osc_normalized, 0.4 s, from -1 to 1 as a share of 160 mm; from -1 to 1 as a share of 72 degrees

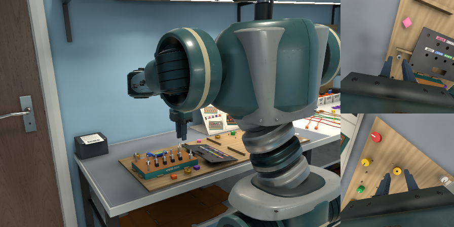R 448 -460 52, 1 0 -100, -68 -74 -1, 38. L 524 -45 58, 1 1 -100, -100 -8 -1, 27. Base. Camera -488 539 448, 86 -45 -24, -48 -88 -6

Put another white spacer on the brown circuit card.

[0.000, 0.000, 0.000, 0.000, 0.000, 0.000, 0.31, -0.030, -0.016, -0.131, 0.000, 0.000, -0.007, 0.51, 0.000, 0.000, 0.000]
